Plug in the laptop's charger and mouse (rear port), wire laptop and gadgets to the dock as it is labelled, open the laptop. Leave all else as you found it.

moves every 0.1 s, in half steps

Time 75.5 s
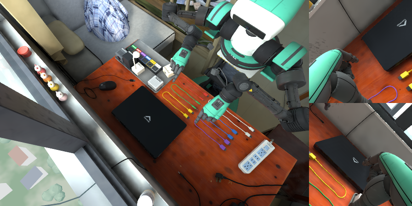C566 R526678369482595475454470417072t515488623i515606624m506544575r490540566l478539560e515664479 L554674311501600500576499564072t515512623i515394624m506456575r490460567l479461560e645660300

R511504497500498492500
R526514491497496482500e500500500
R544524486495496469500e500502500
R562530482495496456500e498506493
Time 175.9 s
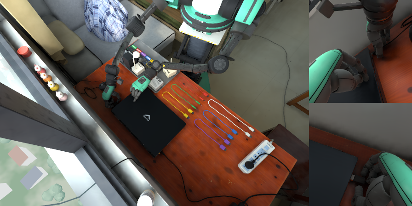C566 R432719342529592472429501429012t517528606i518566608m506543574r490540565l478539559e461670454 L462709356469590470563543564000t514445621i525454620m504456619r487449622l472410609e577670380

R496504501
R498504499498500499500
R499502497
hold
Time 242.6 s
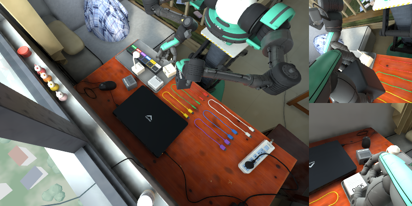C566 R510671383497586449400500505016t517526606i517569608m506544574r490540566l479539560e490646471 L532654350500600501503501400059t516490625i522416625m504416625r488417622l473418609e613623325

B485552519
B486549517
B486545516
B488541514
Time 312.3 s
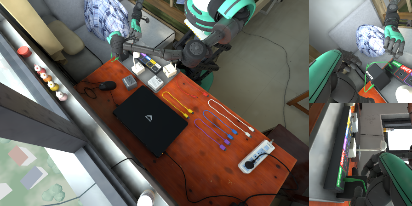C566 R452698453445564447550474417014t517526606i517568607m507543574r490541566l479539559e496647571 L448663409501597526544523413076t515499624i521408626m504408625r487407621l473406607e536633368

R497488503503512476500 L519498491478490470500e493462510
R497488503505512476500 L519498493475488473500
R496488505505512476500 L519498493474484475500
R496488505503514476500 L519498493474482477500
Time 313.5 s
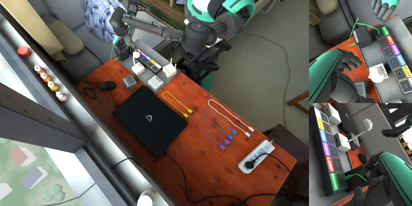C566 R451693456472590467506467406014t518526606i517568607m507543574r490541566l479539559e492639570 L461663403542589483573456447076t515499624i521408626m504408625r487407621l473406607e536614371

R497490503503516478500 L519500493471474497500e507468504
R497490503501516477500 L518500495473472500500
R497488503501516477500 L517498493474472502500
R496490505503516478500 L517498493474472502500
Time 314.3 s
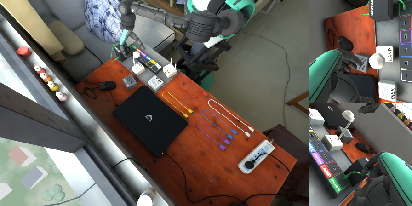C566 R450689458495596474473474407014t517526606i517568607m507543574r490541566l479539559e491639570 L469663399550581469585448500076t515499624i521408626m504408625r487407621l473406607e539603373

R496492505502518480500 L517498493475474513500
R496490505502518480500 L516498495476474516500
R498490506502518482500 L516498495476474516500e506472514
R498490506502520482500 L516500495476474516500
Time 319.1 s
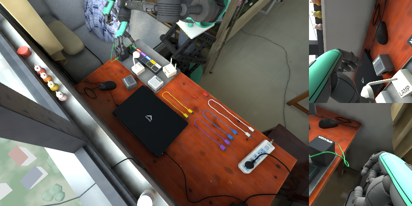C566 R423686479527593474430500428014t517526606i517568607m507543574r490541566l479539559e463641587 L454675412544576453573500569076t515499624i521408626m504408625r487407621l473406607e509603398

R503520499 L503580499
R503520499 L501586498
R503516499 L501584498e481542509
R503510499 L501570498e484532510
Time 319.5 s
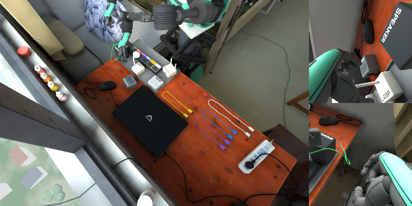C566 R424690479527593474430500428014t518526606i517568607m507543574r490541566l479539559e463642587 L455693412545576453573500569076t515499624i521408626m504408625r487407621l473406607e505613399

L500548500
L500526500
hold
hold
hold
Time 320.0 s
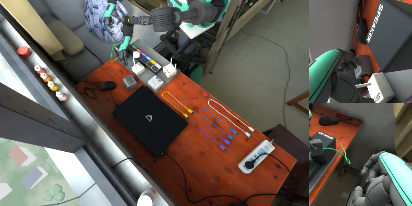C566 R424690479527593474430500428014t518526606i517568607m507543574r490541566l479539559e463642587 L455697412544576453573500569076t515499624i521408626m504408625r487407621l473406607e504616400

L509508505505502506500
L519518508508502509500
L523532499508500507500
L524540489505500504500
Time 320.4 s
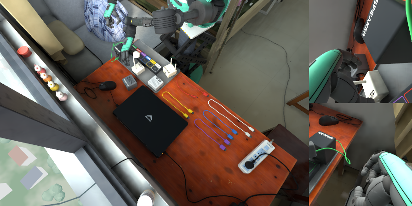C566 R424690479527593474430500428014t518526606i517568607m507543574r490541566l479539559e463642587 L458701413541580456573500568076t515499624i521408626m504408625r487407621l473406607e505617397

L519538485
L514528488e507520483
L510518488e507522483
L507512492e507520485
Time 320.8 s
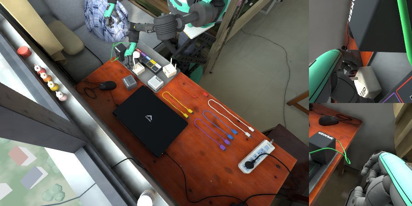C566 R424690479527593474430500428014t517526606i517568607m507543574r490541566l479539559e463642587 L461707410540581457573500568077t514500624i521408626m504408625r487407621l473406607e507621394

R500500500 L506512494
L506512494
hold
Lt503498501
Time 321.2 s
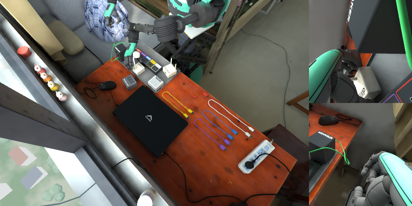C566 R424690479527593474430500428014t517526606i517568607m507543574r490541566l479539559e463642587 L460708410541581458573499569077t513500624i521408626m504408625r487407621l473406607e507623393

L508510494
hold
Lt504498501
L508502494
L508494494
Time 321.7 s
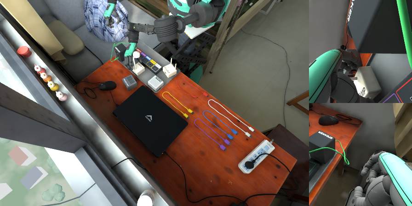C566 R424690479527593474430500428014t517526606i517568607m507543574r490541566l479539559e463642587 L461707410541581458573499569076t515499625i521408626m504408625r487407621l473406607e507622393

L509494497t504499500
L510496503t502499500
L506502506t501500500
L503510505t499501500
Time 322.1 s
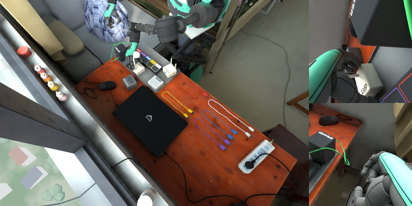C566 R424690479527593474430500428014t517526606i517568607m507543574r490541566l479539559e463642587 L463707410540581457573500568074t517497625i521408626m504408625r487407621l473406607e508622392

L502514501
L503514499
Lt503503500
L505512497
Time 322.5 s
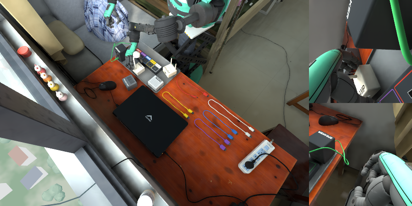C566 R424690479527593474430500428014t517526606i517568607m507543574r490541566l479539559e463642587 L462708411541581457573499568074t512497625i521408626m504408625r487407621l473406607e507623393

Lt505503500
Lt506504500
L508508496
L508500496t508504499
L507494498t508505499
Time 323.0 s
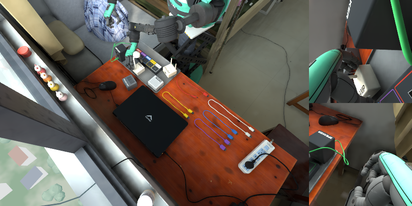C566 R424690479527593474430500428014t517526606i517568607m507543574r490541566l479539559e463642587 L462707411541581458573499568074t513497624i521408626m504408625r487407621l473406607e507623392

L508494502t507505499
L508496507t505505500
L506502506t503503500
L503510503t501502500
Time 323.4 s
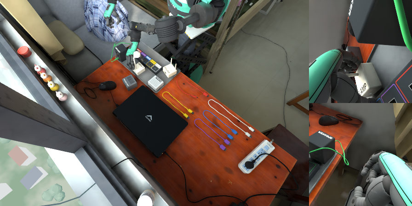C566 R424690479527593474430500428014t518526606i517568607m507543574r490541566l479539559e463642587 L463707411540581457573500568078t518500624i521406625m504408625r487407621l473406607e508622392

L502514501i500502500
L502516501t502502500
L504514499t503501500i500501500
hold
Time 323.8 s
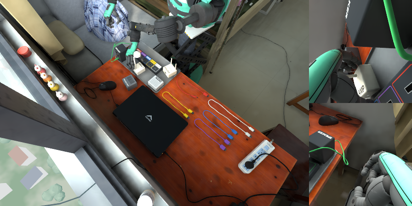C566 R424690479527593474430500428014t518526606i517568607m507543574r490541566l479539559e463642587 L463708412541581457573499568077t513500624i521408625m504408625r487407621l473406607e507623393

Lt506501501
hold
L506508495t507501501
L506502495
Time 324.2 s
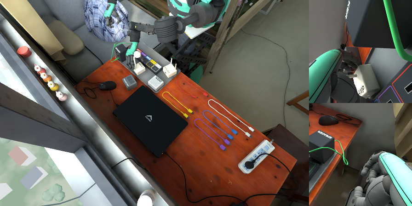C566 R424690479527593474430500428014t518526606i517568607m507543574r490541566l479539559e463642587 L463707412541581458573499568077t514499624i521408625m504408625r487407621l473406607e507623393

L506494495
L499494491t506501500
L490496486t504501500
L486502485t502499500e499494504
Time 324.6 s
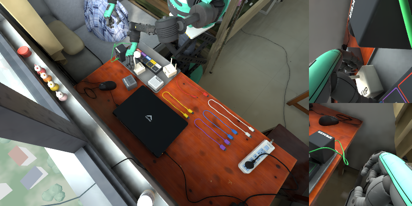C566 R424690479527593474430500428014t517526606i517568607m507543574r490541566l479539559e463642587 L462707410541581457573500568079t519502624i521408625m504408625r487407621l473406607e508622392

L488508490
L494510494t500496501
L497512495t500494501
L499512496t501492501
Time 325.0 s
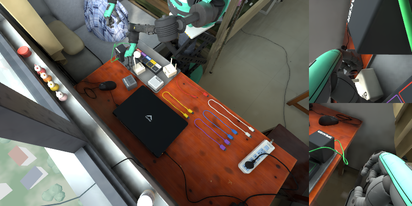C566 R424690479527593474430500428014t517526606i517568607m507543574r490541566l479539559e463642587 L461708409541581457573499568083t515505624i521408625m504408625r487407621l473406607e507622393

Lt502490501
L502510494t504488501
Lt504487501
Lt505486501
Lt505486501
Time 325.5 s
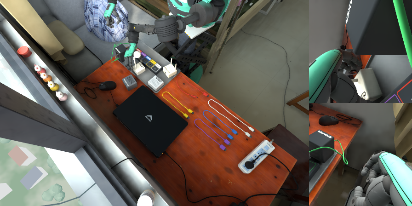C566 R424690479527593474430500428014t517526606i517568607m507543574r490541566l479539559e463642587 L461708410541581458573498568081t513504624i521408625m504408625r487407621l473406607e507623393

Lt505485501
L501500490t506484501
L501494490t506483501
L498494493
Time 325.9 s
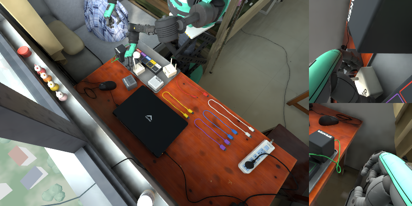C566 R424690479527593474430500428014t518526606i517568607m507543574r490541566l479539559e463642587 L461707409541581458573499568072t518495624i521408625m504408625r487407621l473406607e508622392

hold
L499500497t500493500
L501504498t499496500
L501508498t498499500
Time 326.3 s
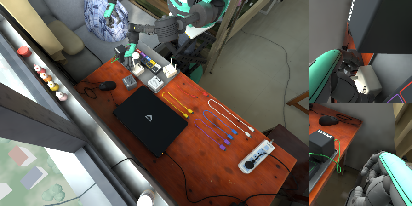C566 R424690479527593474430500428014t517526606i517568607m507543574r490541566l479539559e463642587 L461707408540581457573500568067t519490625i521408625m504408625r487407621l473406607e508622392

L500510500t498501501
L500508500t498503501
Lt498504500
L500502500t498505499
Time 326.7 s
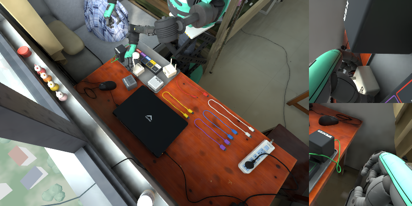C566 R424690479527593474430500428014t517526606i517568607m507543574r490541566l479539559e463642587 L461709408540581457573500568071t516494625i521408625m504408625r487407621l473406607e507623392

Lt499505499
hold
hold
L503500503t500495500i500505500m500505500r500506500l500509502
L505500504
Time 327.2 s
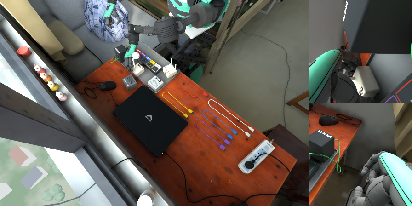C566 R424690479527593474430500428014t518526606i517568607m507543574r490541566l479539559e463642587 L461709408540581457573500568073t515497624i521409625m504409625r487408621l473408608e507623392

Li500505500m500505500r500506500l500508501
Lt500496500i500499500m500500501r500506500l500505500
Lt500496500m500499500r500505500l500504500
Lt500496500i500498500r500505500l500504500
